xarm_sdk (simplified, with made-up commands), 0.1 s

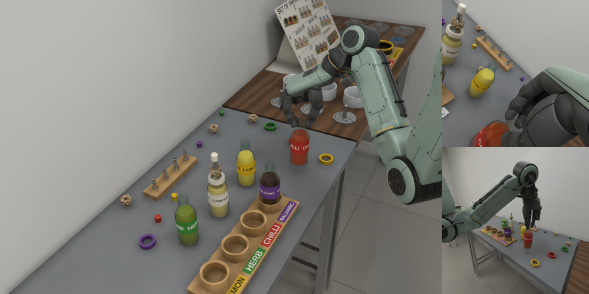R 477 -140 178, 1 0 -100, 93 37 1, 16, tips 20 36 149, 31 72 150, 8 71 151, -14 50 69. Base. Camera -27 702 810, 56 -58 -59, -75 -66 -6
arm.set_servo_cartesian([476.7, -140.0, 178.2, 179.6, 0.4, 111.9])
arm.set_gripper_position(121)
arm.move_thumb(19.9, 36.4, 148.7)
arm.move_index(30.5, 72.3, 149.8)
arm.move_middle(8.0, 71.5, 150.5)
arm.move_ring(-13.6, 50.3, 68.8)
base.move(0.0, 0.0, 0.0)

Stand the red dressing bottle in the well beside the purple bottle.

arm.set_servo_cartesian([438.2, -113.4, 200.1, 180.1, 0.2, 114.4])
arm.set_gripper_position(11)
arm.move_thumb(20.9, 55.1, 142.7)
arm.move_index(29.0, 64.4, 147.0)
arm.move_middle(7.5, 61.6, 146.3)
arm.move_ring(-13.6, 52.3, 67.7)
base.move(-0.1, 0.0, 0.0)
